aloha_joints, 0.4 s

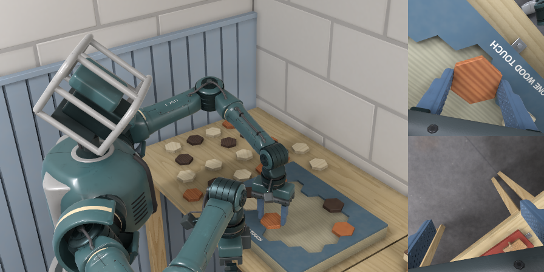R joints 116 66 -91 127 -68 102 -117, 331 -252 264, 0 0 -100, 0 100 0, 110. L joints 101 30 -110 94 99 -76 121, 480 124 106, -1 2 -100, -87 50 1, 57. Torso joints 427. Base. Camera 274 -1179 1153, 2 86 -51, 100 -4 -4
[1.767, 0.520, -1.924, 1.643, 1.725, -1.323, 2.118, 0.52, 2.019, 1.150, -1.587, 2.210, -1.185, 1.772, -2.043, 1.00, 0.427, 0.000, 0.000, 0.000]

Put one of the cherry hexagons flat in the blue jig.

[1.745, 0.499, -1.926, 1.617, 1.710, -1.307, 2.117, 0.43, 2.019, 1.150, -1.586, 2.209, -1.184, 1.772, -2.044, 1.00, 0.427, 0.000, 0.000, 0.000]
